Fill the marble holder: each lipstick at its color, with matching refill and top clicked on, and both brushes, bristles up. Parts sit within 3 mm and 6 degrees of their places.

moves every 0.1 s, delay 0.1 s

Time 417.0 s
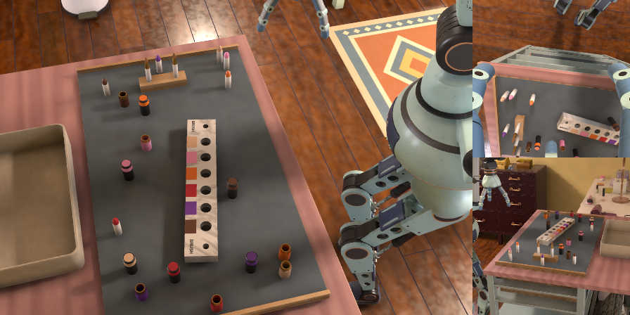C553 R537706507500600501487501401142t500418647i571541647m429541647e616610488

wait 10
R500496500
R499488500e500490500
R498480500500500501500e500480500
R496477501e499475500
R498481501e498476501
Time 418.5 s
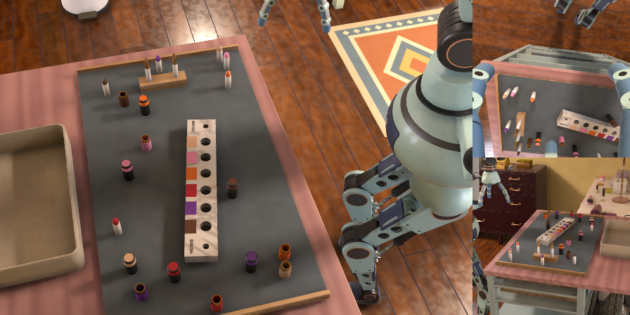C553 R537699507498600501487501401142t500418647i571541647m429541647e616603488

R502488500500500499500e497479501
R503497499e497488501
R502502499500500499500
hold
hold
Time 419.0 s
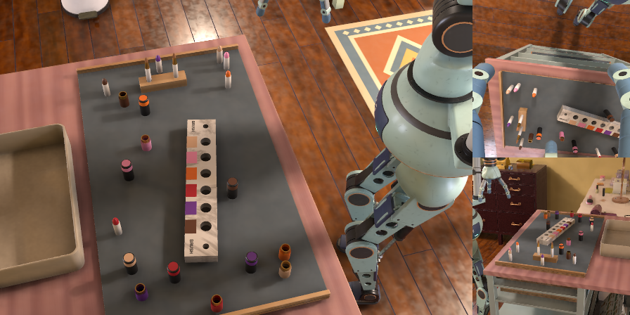C553 R537696507500600501487501401142t500418647i571541647m429541647e615597489

hold
B501500501
B505502509
B512504523
B520507539
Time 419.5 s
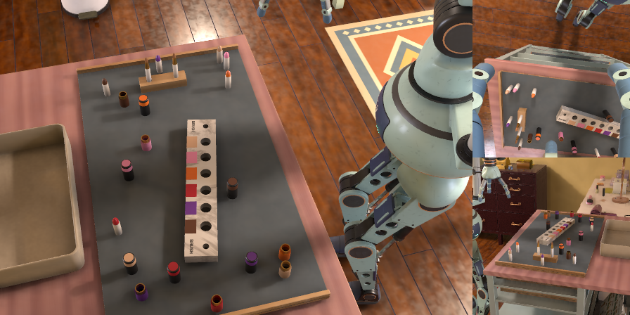C553 R536695506500600501489501401142t500418647i571541647m429541647e613597488

B527510553
B532513562
B534514567
B534514569
B532513564
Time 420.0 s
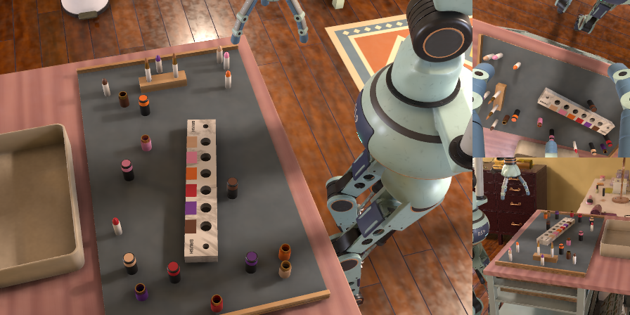C553 R519695484499600501508501400142t500418647i571541647m429541647e599597482

B528511556
B522508543
B514505529
B506502513
hold
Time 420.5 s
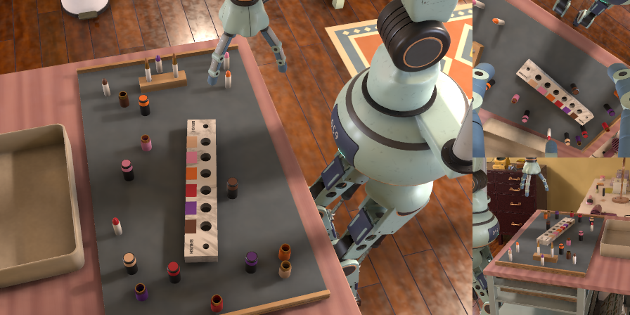C553 R507696460500600501527501404142t500418647i571541647m429541647e586597474

hold
hold
hold
hold
hold
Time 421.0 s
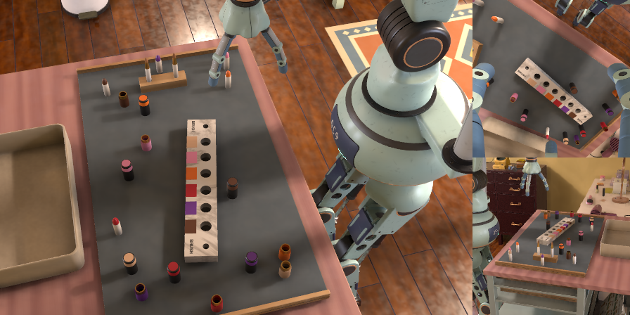C553 R507695460499600501527501404142t500418647i571541647m429541647e586597474

hold
R495501502500498500500t500511500i491495500m509495500
R487503506500495500500t500512500i490494500m510494500
R475505511500494500500t500511500i491495500m509495500
R465508515500495500500t500507499i491495499m509495499
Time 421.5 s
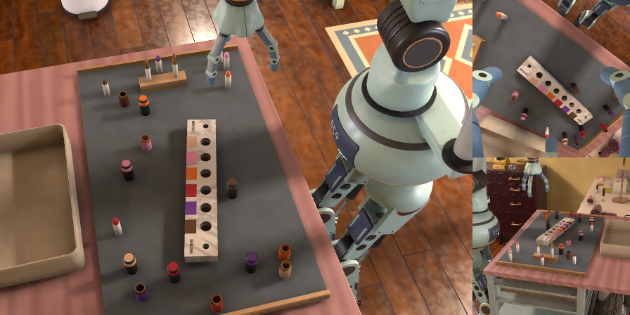C553 R502696463500600500533501406125t500430647i561535647m439535647e581598473

R458510518500495500500t500506500i491495500m509495500
R454511521500495500500t500505500i491495500m509495500
R452511522500494501500t500506500i490494500m510494500
R451512522500494501500t500507500i490494500m510494500
R451513522500495501500t500508500i490494500m510494500
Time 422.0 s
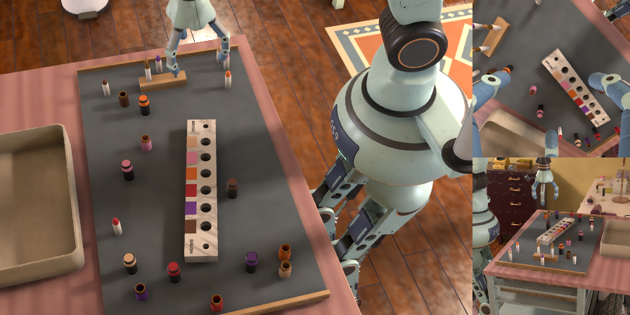C553 R477702474500600500543500410097t500439647i547527647m453527647e557605474

R451513522500495501500t500508500i490494500m510494500
R451513522500495501500t500508500i490494500m510494500
R451514521500494501500t500508500i490494500m510494500
R452515521500494501500t500508500i489494500m511494500
R454516520500495501500t500511500i489494500m511494500
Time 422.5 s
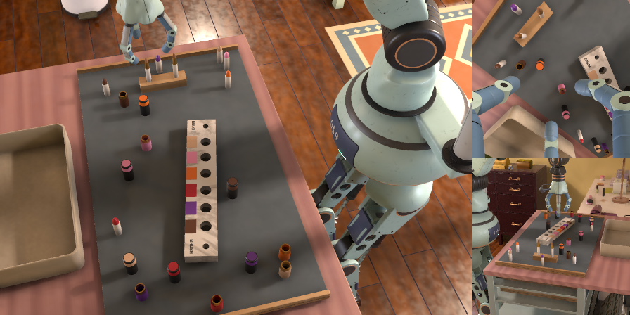C553 R451710487501600500552499415067t500452647i533519647m467519647e533621479

R457517518t500512500i489494500m511494500
R463517516t500512500i493496500m507496500
R475514511t500512500i495497500m505497500
R487511505t500513500i496498500m504498500
R496506502t500503499i495497498m505497498
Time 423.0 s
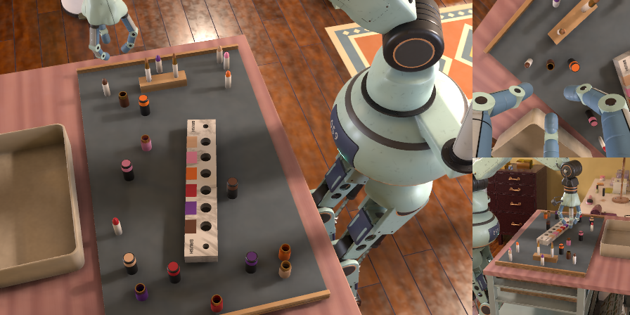C553 R434718494500600500554499416038t500470647i522513647m478513647e519637483

Rt500511496i483490493m517490493
R500499500t500505499i495497498m505497498
Rt500514496i487492494m513492494
R500501500t500499502i509505503m491505503
R500505500
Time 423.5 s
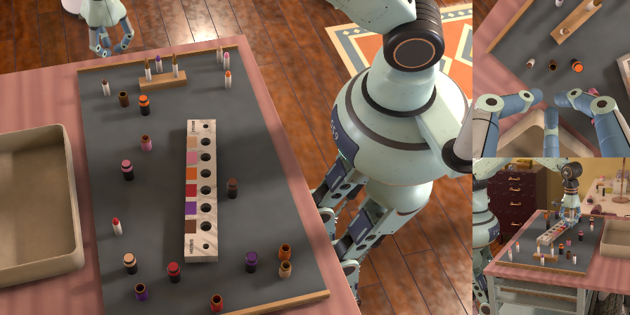C553 R434719494500600500554500416011t500482644i510505642m490505642e518637484

R500511500
R501521500t500498501i505503502m495503502
R501531500
R501540500
R501544500
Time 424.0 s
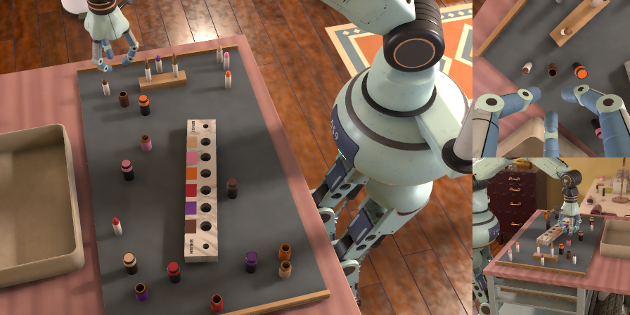C553 R434732494500600500554500416031t500477647i520512646m480512646e516641484

R501542500
R501535500
R501526500
R500515500
R500506500
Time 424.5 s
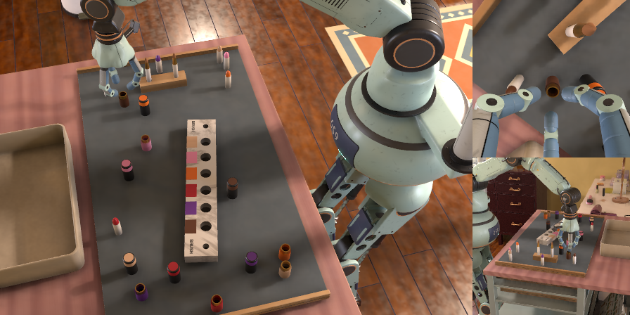C553 R435749494500600500554500416031t500477647i520512647m480512647e512648484

hold
hold
R501502499
R502505499
R502506499
R500506499
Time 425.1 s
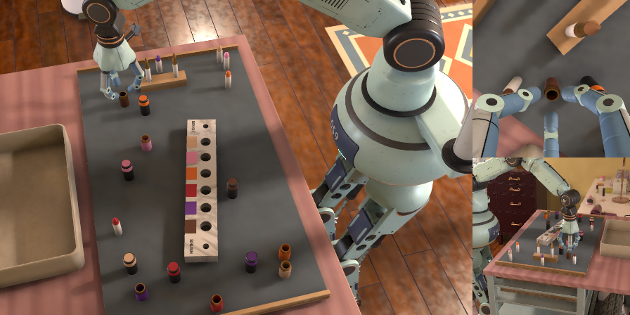C553 R435751494500600500554500416031t500477647i520512647m480512647e512648484

R500509500
R500511500
R500507500
R500502500501500500500
hold
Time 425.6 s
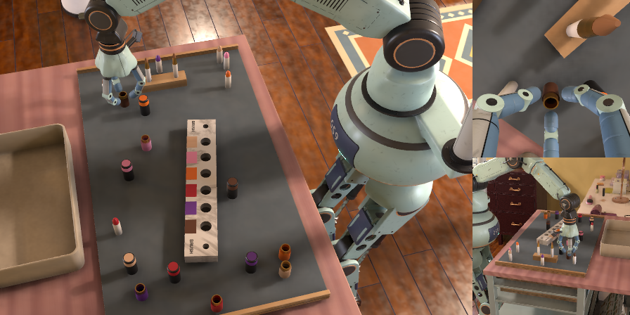C553 R435755494500600500554500416031t500477647i520512647m480512647e511650484

hold
Rt500505500i496498500m504498500
R499499500500501500500
Rt500505500i496498500m504498500
R500500500t500505500i496498500m504498500
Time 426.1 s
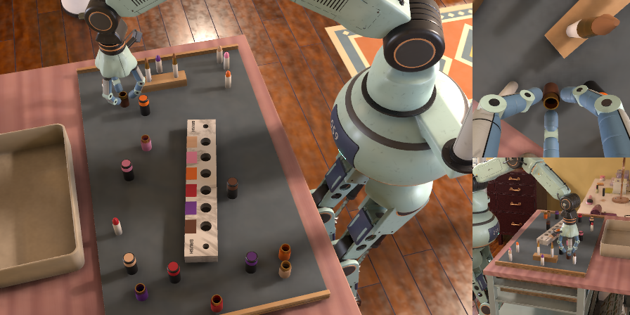C553 R435755494500600501553500415024t500481647i518510647m482510647e511650484

Rt500505500i496498500m504498500
R500499500t500505500i496497500m504497500
R500494500t500501500i498499500m504497500
R501487499500499500500t500502499i497498499m503498499
R505477493t500506496i492495495m508496495
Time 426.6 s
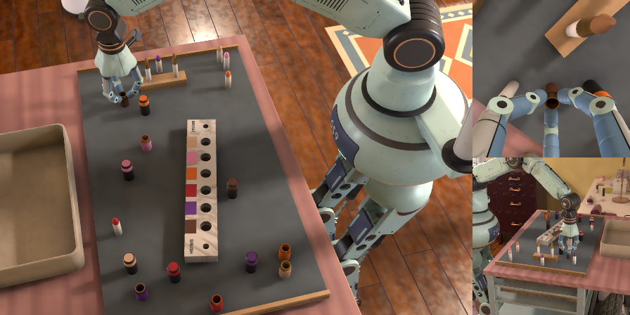C553 R435753494500600501553500415017t500485647i515509647m486508647e512648484

R509469485t500511495i487492493m512494493
R516467474t500508496i490494494m509495494
R522472464m509495495
R525480458i489494495
R527486456t500508496i489494494m510495494
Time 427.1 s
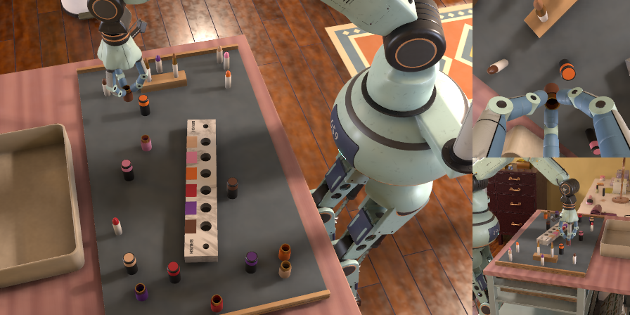C553 R443738481499600501554501416014t500486646i514508646m487507646e521633476

R528491455i488493494m511494494
R528494454t500509496i488493493m512494494
R527496455t500510495i486492492m513493493
R528498454t500508496i488493494m511495495
R527501455t500509496i487493493m512494494
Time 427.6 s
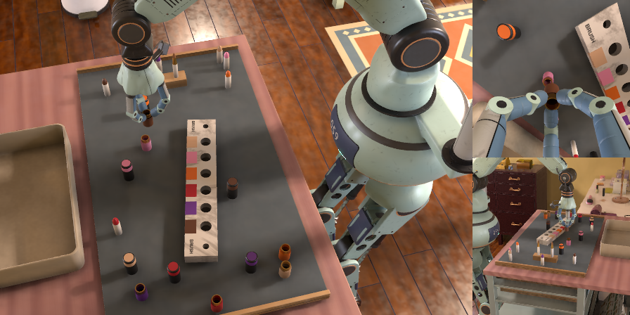C553 R458734456499600501554501416014t500486646i514508646m487507646e531623464

R528502454
R528503454t500510495i487492492m513493493
R528505455
R527507455
R527507454
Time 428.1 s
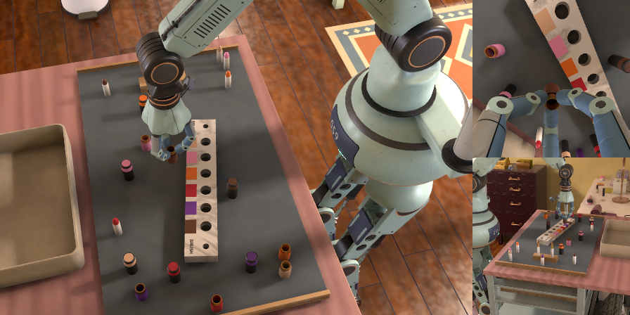C553 R473736430499600501554501416014t500487646i513508646m487507646e538620453

R527509455
R527511456
R524512460
R521513466
R514512477
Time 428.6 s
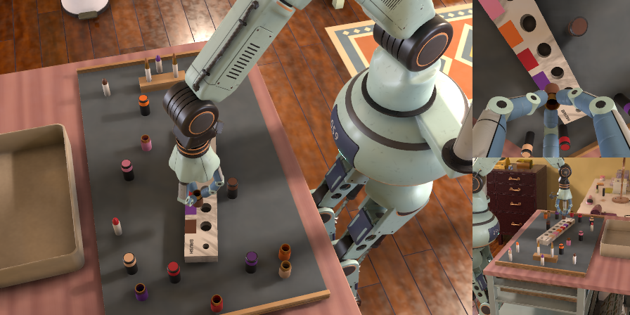C553 R487742406499600500554501416014t500487646i513508646m487507646e542622442

R507509488
R503505495
hold
hold
hold
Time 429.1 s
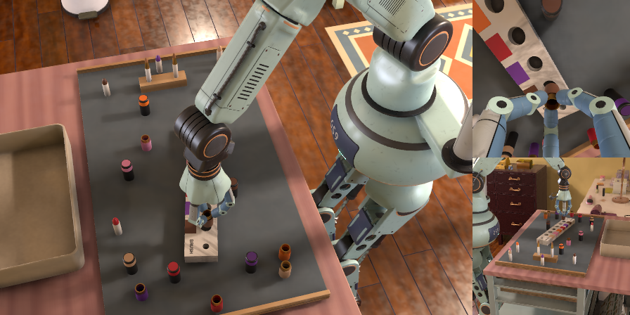C553 R490745401500600500554500416014t500487646i513508646m487507646e541623440

R498504500
R496507499
R497507499
R499506500500501500500
R500507500
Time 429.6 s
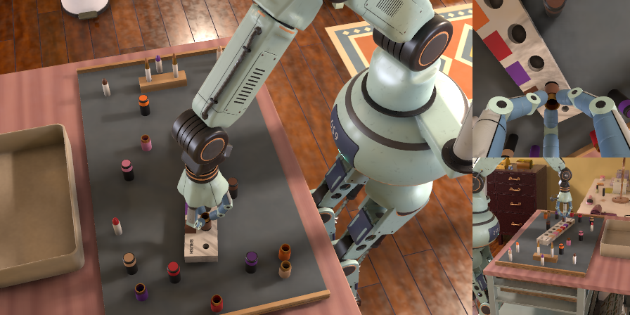C553 R489748401500600500554500416014t500487646i513508646m487507646e540625439

R500508500500500500500
R500508500
R500507500i487493493m514494493
R500505500
R500503500
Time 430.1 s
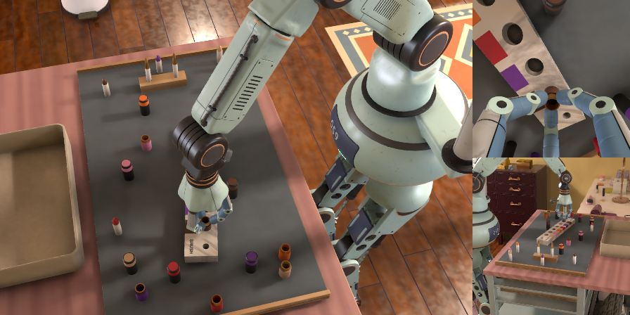C553 R489752401500600500553500416014t500487646i513508646m487508646e538627438

hold
hold
hold
Rt500505498i493496497m507497497
R500500500500499500500t500499500i499500500m501500500
Rt500498500i502501500m498501500
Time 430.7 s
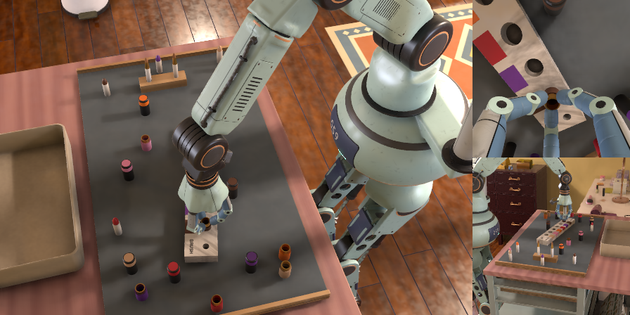C553 R489752401500600500554500416014t500486646i514508646m487508646e538627438

Rt500496500i503502500m496502500
R500495500t500493500i505503500m494503500
R498489503500501500500t500493500i505503500m495503500
R492482512i503501500m497502500
R486479522
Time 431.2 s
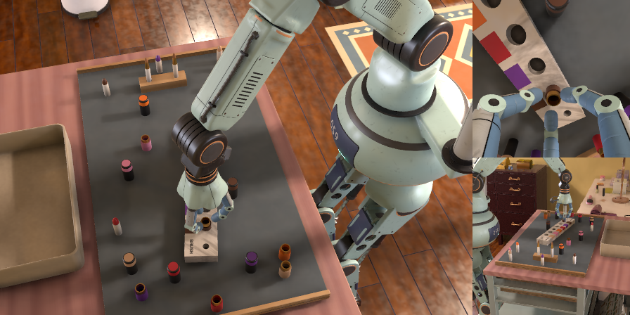C553 R488748403500600500553500415029t500478646i520512647m480511646e539625440

R479481532
R474486539
R471490542
R471492543
R471494544500499500500
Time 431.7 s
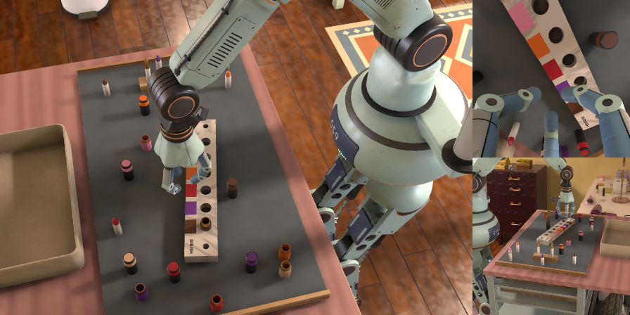C553 R474740424500600500554500416030t500477646i520511647m480512646e536622451

R471496544
R471498543
R471498543
R471498543
R471500544
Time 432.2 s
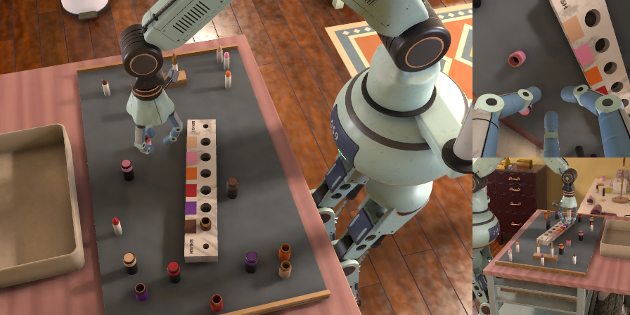C553 R458739448501600500554499416030t500477646i520511647m480512646e528626462

R471500543
R471501543
R471502543
R471503543500499501500
R471503542
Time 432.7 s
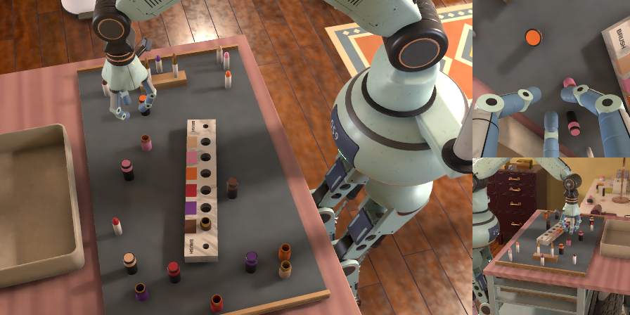C553 R443739473501600499555499416030t500477646i520511647m480512646e519635473

R471503543
R471505543
R472507542
R475508538
R478508533
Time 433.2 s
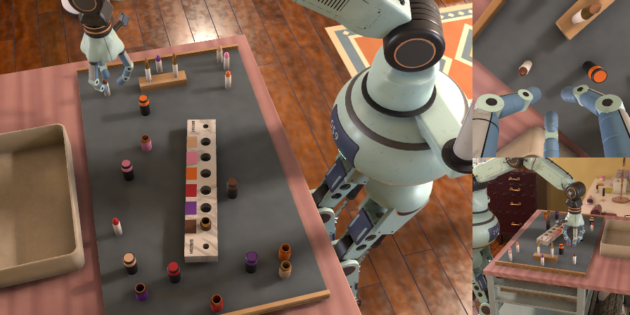C553 R428742496500600500555499416030t500477646i520511647m480512646e510653485

R485509522
R492508512
R497504504
R499501501
hold
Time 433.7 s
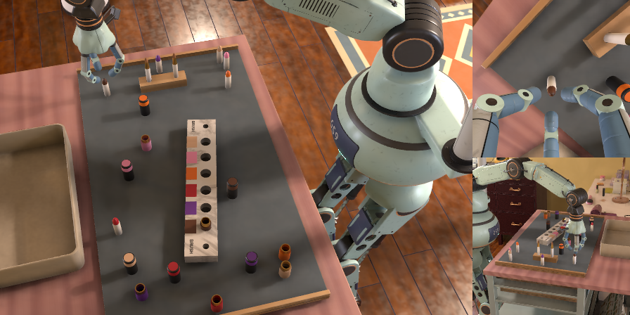C553 R423745502500600500555500416030t500477646i520511647m480512646e507661489

hold
R500502500t500501500i497499499m502499499
R501505499t500505498i493496497m506496497
R501510499t500501499i498499499m502499499
R500515500t500504499i494497498m506497498
R500519500t500497502i503502502m497502502
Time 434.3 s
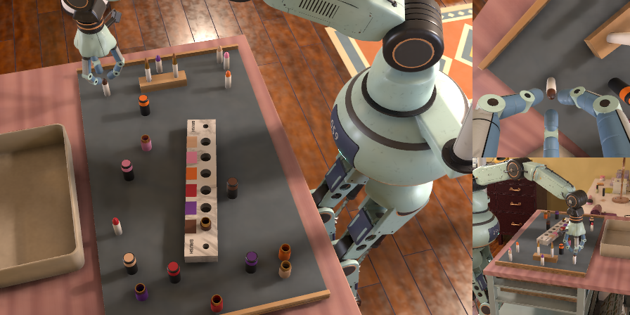C553 R424749502500600500555500416022t500480645i515509645m484509645e506663489

R500519500t500501500i498499500m501499500
R500512500t500498501i503502502m497502502
R500505500t500500501i502501501
Rm498501501
hold
Rt500506500i496498500m503498500
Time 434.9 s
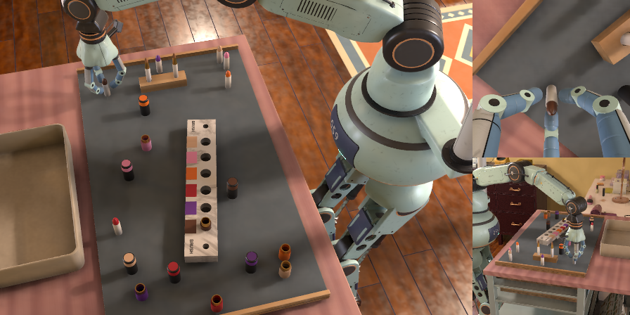C553 R424755502500600500555500416025t500479647i517510646m482510646e505666489

hold
R500500500500501500500t500506499m504498500
Rt500506500i496497500m504498500
Rt500505500i496497500m504498500
Rt500505500i496497500m504498500
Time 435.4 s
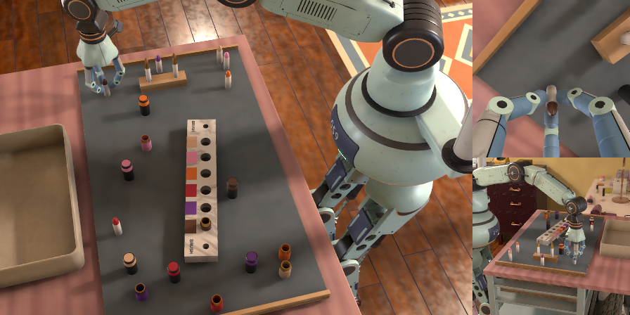C553 R424755502500600500554500416013t500487647i513508647m487508647e505666489

R500499500t500502499i498499499m501499500
R500495499500499500500t500512494i486492491m513492492
R502489497t500521486i474484480m525485481
R508482489t500528481i467480471m533481472
R514478478t500522486i474484479m526485480
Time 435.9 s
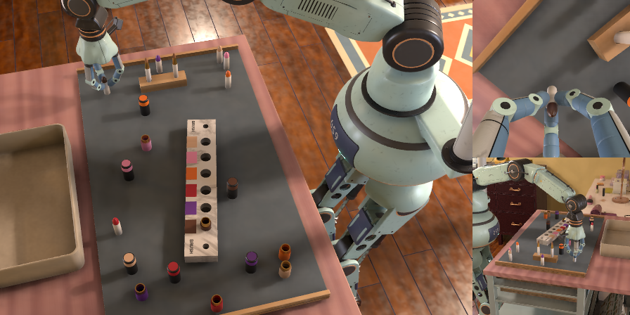C553 R425750500500600500555500416008t500490646i511507646m488507646e507660487

R521479467t500518489i477486483m523487483
R526482461
R529485458t500520488i475485482m525486482
R529489457t500522486i473483478m528484479
R529491457500501499500t500525483i470482474m530483475
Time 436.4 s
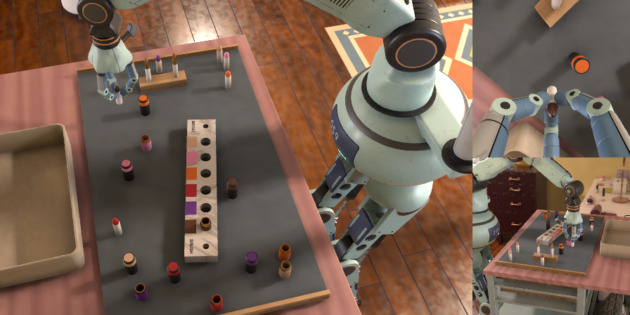C553 R438741479499600500555501416008t500490646i511507646m488507646e517639476

R529492457t500526483i469481473m531482474
R529493457t500523484i471482476m529483476
R529494456t500521487i474484480m526485480
R528496457t500519488i476485482m525486482
R529496457t500518489i477485483m524487483
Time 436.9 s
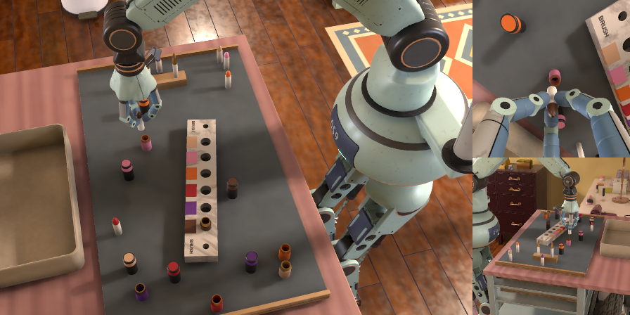C553 R454738455500600500554500416008t500490646i511507646m488507646e527627465

R528497457t500519489i475485482m525486482
R529497456t500519489i477486483m524487483
R529498457
R529499456
R529500456500501499500t500520488i475485482m525486482
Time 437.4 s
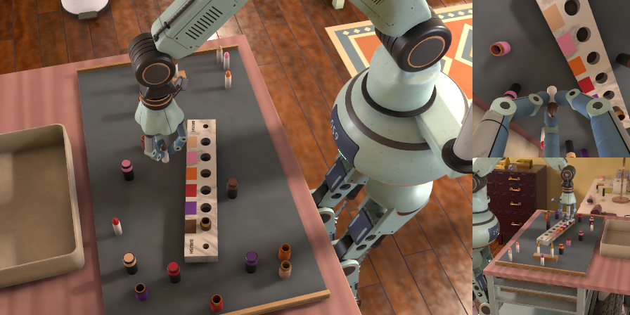C553 R470737431500600500554500416009t500489646i511507646m488507646e535622455

R529500457t500518489i477486483m523487483
R528502457
R528503458
R526505462
R522506467t500520488i475485482m525486482
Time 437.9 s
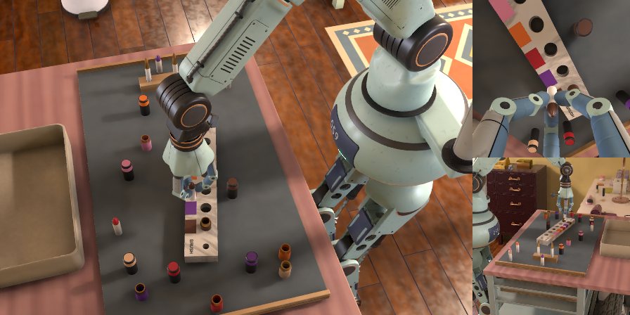C553 R484738410500600501554500416009t500489646i511507646m488507646e541620446

R514507478t500519489i477486483m523487483
R507506488
R503504495
hold
R500500500
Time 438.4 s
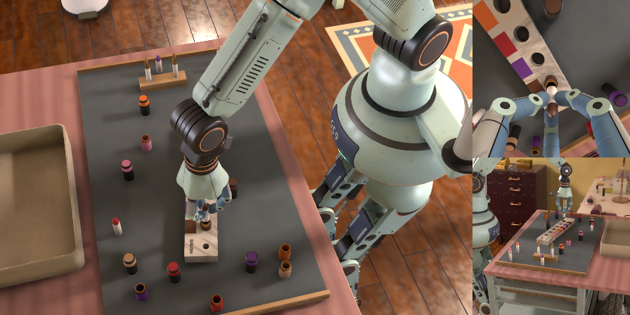C553 R489741401500600500554500416009t500489646i511507646m488507646e543622441

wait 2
R499502501
R499505502
R500506501
R500505500
R500506500
